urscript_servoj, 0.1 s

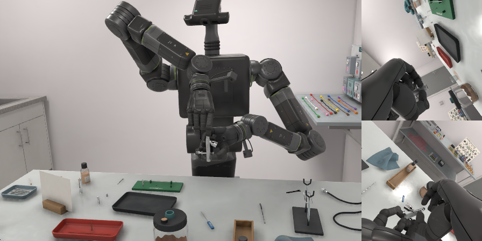R joints 135 17 -128 118 75 -56 104, 441 -42 218, 7 0 -100, 100 2 7, 7, tips 18 31 106, 18 63 108, 6 43 74, -10 40 66, -21 39 59. L joints 27 25 -45 122 38 -39 -78, 446 -45 151, 91 -33 -24, 34 94 0, 0, tips 18 -35 106, 19 -55 108, 7 -45 63, -10 -43 56, -22 -42 51. Torso joints 369. Base. Camera 1378 -68 502, -97 -5 -24, -4 100 -4
servoj([2.3643, 0.2908, -2.2332, 2.0677, 1.3009, -0.9695, 1.8166]) # right
rq_move(236) # right
set_thumb([0.018, 0.031, 0.106]) # right
set_index([0.018, 0.063, 0.108]) # right
set_middle([0.006, 0.043, 0.074]) # right
set_ring([-0.010, 0.040, 0.066]) # right
set_little([-0.021, 0.039, 0.059]) # right
servoj([0.4746, 0.4425, -0.7920, 2.1248, 0.6570, -0.6780, -1.3532]) # left
rq_move(255) # left
set_thumb([0.018, -0.035, 0.106]) # left
set_index([0.019, -0.055, 0.108]) # left
set_middle([0.007, -0.045, 0.063]) # left
set_ring([-0.010, -0.043, 0.056]) # left
set_little([-0.022, -0.042, 0.051]) # left
set_torso([0.369])
set_base([0.000, 0.000, 0.0000])

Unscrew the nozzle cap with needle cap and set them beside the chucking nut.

servoj([2.2927, 0.2002, -2.1321, 1.9865, 1.4172, -1.2777, 2.0718]) # right
rq_move(234) # right
set_thumb([0.018, 0.030, 0.106]) # right
set_ring([-0.010, 0.040, 0.065]) # right
set_little([-0.021, 0.039, 0.060]) # right
servoj([0.4762, 0.4412, -0.7916, 2.1256, 0.6568, -0.6806, -1.3520]) # left
set_thumb([0.019, -0.055, 0.094]) # left
set_index([0.024, -0.034, 0.090]) # left
set_ring([-0.010, -0.042, 0.057]) # left
